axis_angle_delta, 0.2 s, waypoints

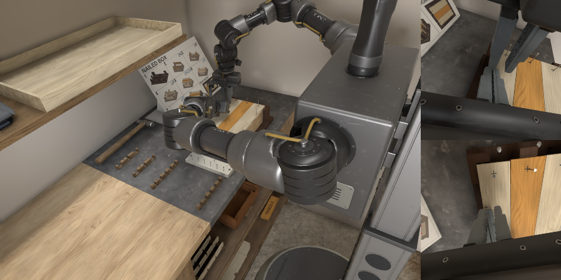R 575 -267 927, 2 1 -100, -99 -16 -2, 13. L 583 -252 902, 15 -86 -49, -99 -17 0, 1. Base. Camera -36 672 1589, 48 -62 -62, -83 -56 -9

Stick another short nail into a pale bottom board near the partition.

right position: -0.1 -0.4 -2.5; rotation: -0.28 0.96 0.03 0.8; gripper: 1.4
left position: 0.2 -0.1 -0.2; rotation: 0.36 0.69 -0.63 0.3; gripper: 0.0
base: 0.0 0.0 0.0
